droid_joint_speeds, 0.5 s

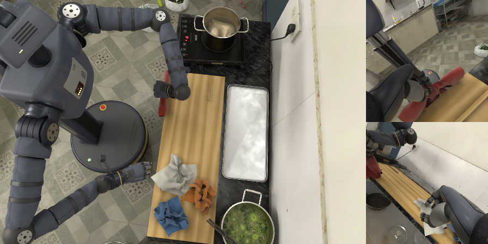R joints 3 83 -54 126 -70 -23 136, 406 -243 835, 42 35 -84, 77 34 53, 9, tips 15 30 124, 15 64 125, 7 44 74, -10 40 66, -21 39 59. L joints 82 19 -106 84 110 -104 -122, 417 137 847, -1 24 -97, 98 -20 -6, 0, tips 16 -41 122, 21 -56 125, 4 -56 124, -13 -52 122, -28 -54 109. Torso joints 681. Base. Camera 577 -389 2007, -4 30 -95, 99 14 1

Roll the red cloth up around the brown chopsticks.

[0.00, 0.00, 0.00, 0.00, 0.00, 0.00, 0.00, 0.90, 0.000, 0.000, 0.000, 0.000, 0.000, 0.000, 0.000, 0.000, 0.000, 0.000, 0.000, 0.000, 0.000, 0.000, 0.000, 0.05, -0.11, -0.12, -0.28, 0.05, 0.02, -0.23, 1.00, 0.000, 0.000, 0.000, 0.000, 0.000, 0.000, 0.000, 0.000, 0.000, 0.000, 0.000, 0.000, 0.000, 0.000, 0.000, 0.000, 0.000, 0.000, 0.000]
